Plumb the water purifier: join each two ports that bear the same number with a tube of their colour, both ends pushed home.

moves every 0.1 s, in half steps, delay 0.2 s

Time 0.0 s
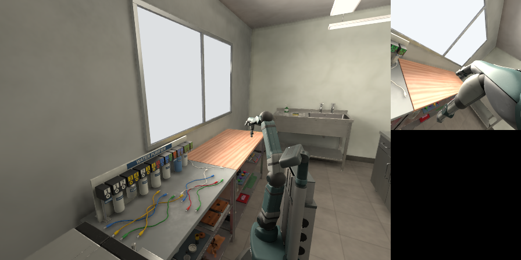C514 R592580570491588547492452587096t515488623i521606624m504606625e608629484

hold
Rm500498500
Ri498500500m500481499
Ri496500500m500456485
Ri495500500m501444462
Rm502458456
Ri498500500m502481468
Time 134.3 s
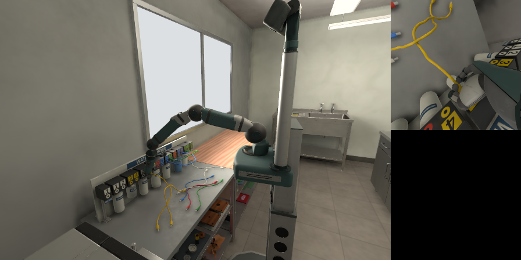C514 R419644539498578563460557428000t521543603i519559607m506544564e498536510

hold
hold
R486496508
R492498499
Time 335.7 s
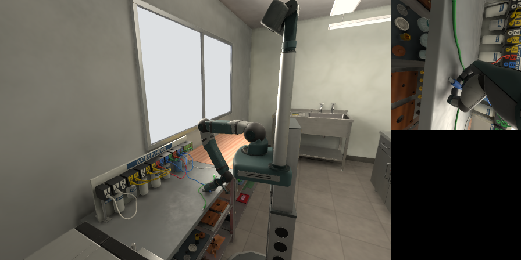C514 R518686548504576565400509496000t518538603i519557604m506543571e513563546

R500500503479522506500t500502501i498497500m500500497
R497500502476524508500t500498502i500500501m500500497
R497500502475528510500t499496502i499502501m500500497
R496500501475528510500t500499501i500500501m500500497
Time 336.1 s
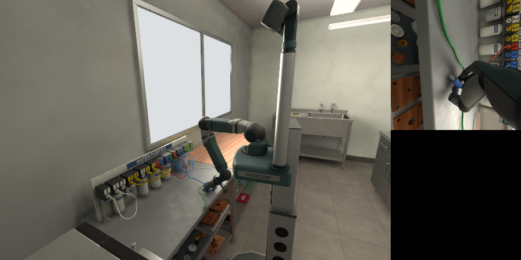C514 R518686548509584553401505509000t518538604i519557606m506543568e514559546

R497500502477528510500i500500501m500501498
R496500501477528510500m500501501
R496500501477530510500m500500503
R496500501477530510500m500500504
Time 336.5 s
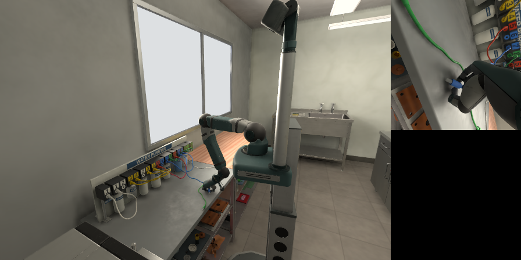C514 R518687547512593536404501528000t518537606i519558607m507544565e515555547

R496502501479530512500m500499504
R496502501479530512500t500500501m500500503
R496500501480530510500m500500503
R496500501481530512500i500501500
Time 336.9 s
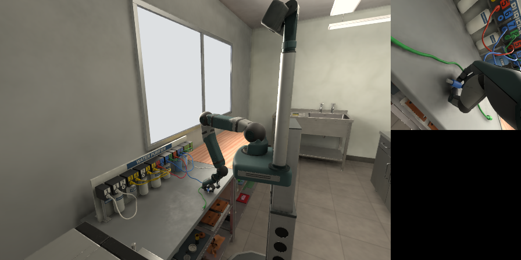C514 R517687547510598519412500548000t518537606i519558607m507543569e516552548

R496500501483532513500m500500502
R496502501483532513500
R496500501484532515500
R496500501484530515500m500500501
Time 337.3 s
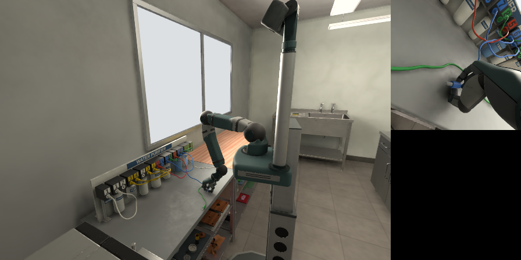C514 R515687546503600504425500566000t518536607i519559607m507543572e517551549

R497500500485530517500
R496502501486530518500t500500499
R497502500486530518500
R496500501487530520500
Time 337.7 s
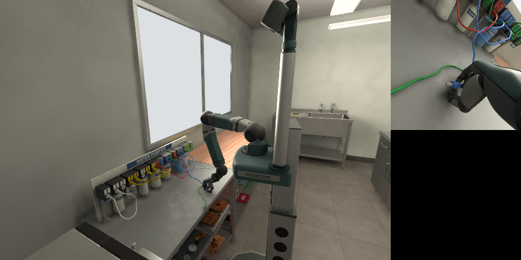C514 R514687546493600495439500579000t518536607i519559607m507543572e517552550

R496500501489530521500
R497500500489530521500
R497502500490528523500
R497502500491528525500
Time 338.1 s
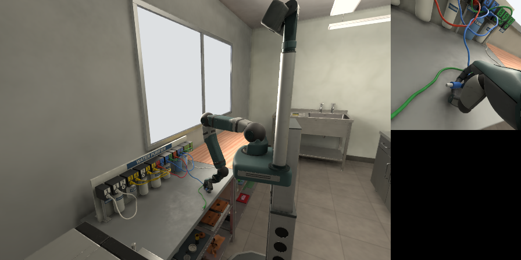C514 R513688546475596489459500591000t518536606i519559607m507543572e518556550

R497502500492528526500
R499502498492526526500
R499502498494526528500
R498502501495524529500
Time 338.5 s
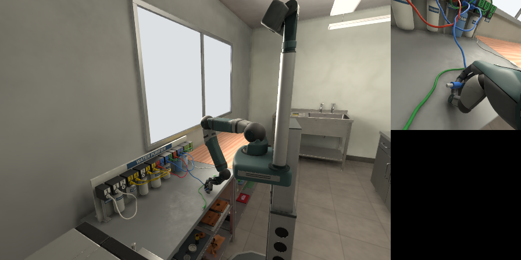C514 R511687545457589490478500597000t518536606i519559607m507544573e518562551

R498502501498520527500
R500502500499514521500
R502502499499508511500
hold
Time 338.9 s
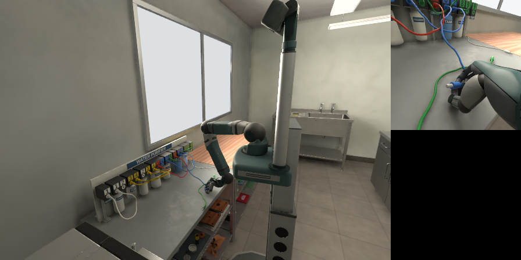C514 R510687546441581494490500600000t517536606i519559607m506543572e518568551

hold
hold
R490496497499494496500
R482490493500488490500
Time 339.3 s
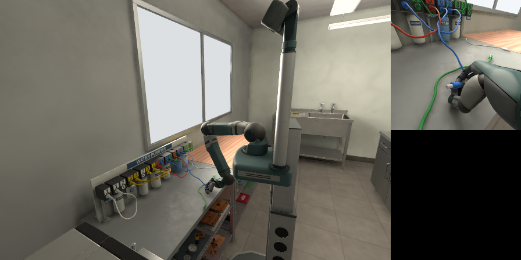C514 R510687546438579495493500600000t517536606i519559607m506544573e518570551

R471486492502480483500
R463486488504474479500
R453488485504470479500
R448494482505468481500
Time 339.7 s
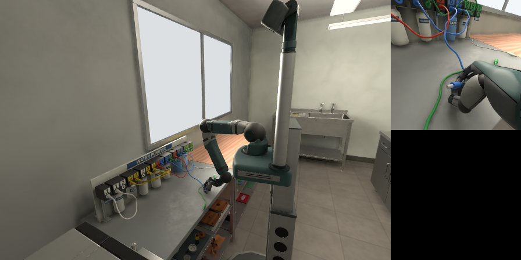C514 R506685544448585489480500598000t517536606i519559607m507544573e515562548

R445498482503474488500
R443500481501480494500
R441500480498490504500
R444502480496496511500
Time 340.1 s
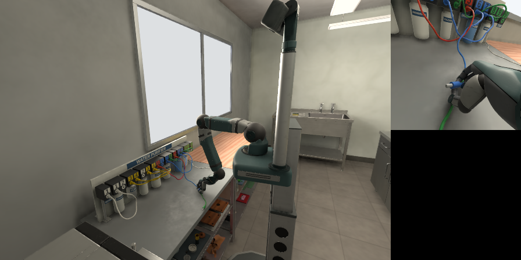C514 R495685540458589483463501593000t518536606i519559607m507543573e509555540

R455508481494502515500t500496501i499503501m500500502
R466514486494504515500
R478512492t500497500i499504500m499500503
R491506495498500504500
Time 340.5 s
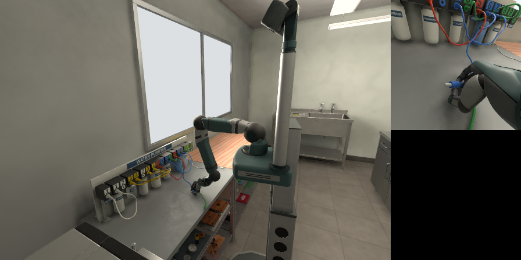C514 R486686537451585480462500593004t518533607i518561608m507543574e505558535

hold
hold
R500500500
Ri500499500m500501500
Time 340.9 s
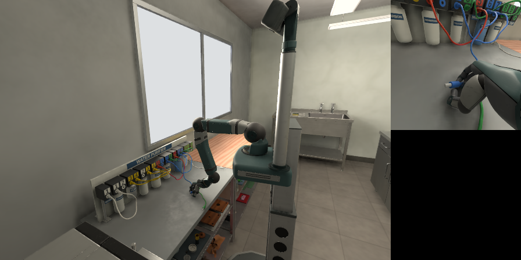C514 R485687536450584479463500593006t518533606i518563608m506543575e504559534

hold
R494504499500500503500
R492506499
R494506499500500503500m500500499
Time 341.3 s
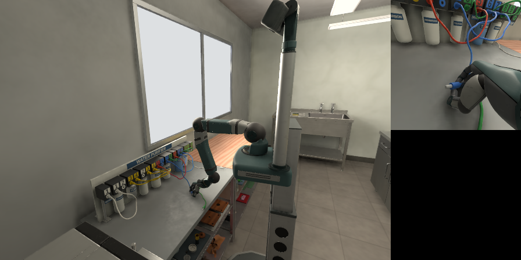C514 R484687536449584479463500593006t518532606i518563608m506544575e504560534

Ri500499500
R499502498
Ri500499500
R499502498499500498500t499494501i499505500
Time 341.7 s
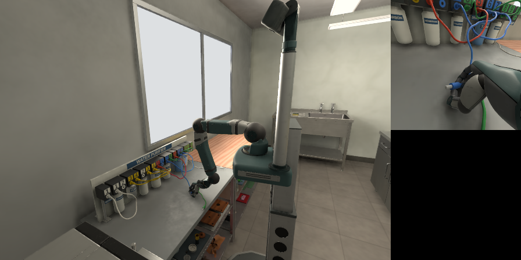C514 R484687536448583480463499593006t518532606i518562608m506544574e504561534

R499500498502494493500t499492501i499506500
R499500498506486485500t500492501i499507499m500499500
R499500498512478476500t500495500i500503499m500499501
R499500498515470471500i500501500
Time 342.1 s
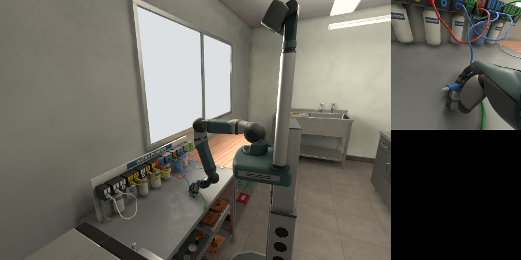C514 R484687536453586479459499591014t518526606i517568608m506544574e504559534

R499498498517466469500t499498500i500499500
R498498501518464471500t499499500m500501500
R498498501519464475500t499500500i500499500
R497500500520462477500t500502500
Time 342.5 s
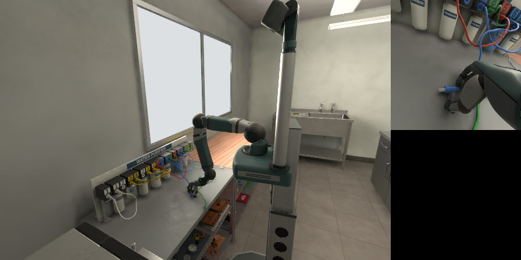C514 R484687536476595482440500580017t517523606i517568607m506543575e504551533

R497498500520462480500t500503500
R497498500521462481500
R499498498523460484500
R497498500525460486500
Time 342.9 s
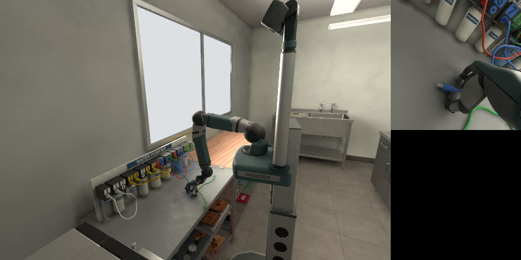C514 R485687537492599491423500564016t517525606i517568607m506544574e504548532

R499500498525460486500
R499500498523462487500
R499500498519470493500
R500500500515480496500
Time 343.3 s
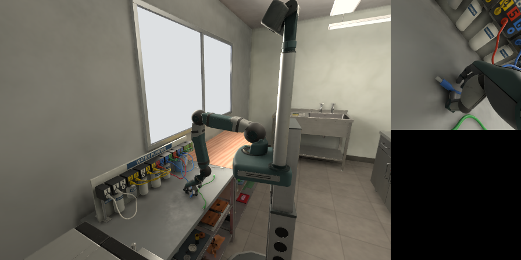C514 R485687537504599510407500536015t517526606i517568607m506544574e503547530

R500500500508488497500
hold
R500500500500500500500
R500500500
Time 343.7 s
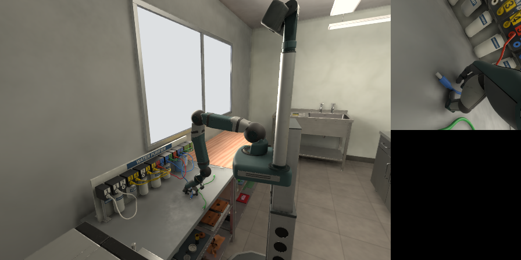C514 R485687538505598517404500526015t517526606i517568607m506544574e503547529

hold
hold
hold
R505498494t500502500i500498500
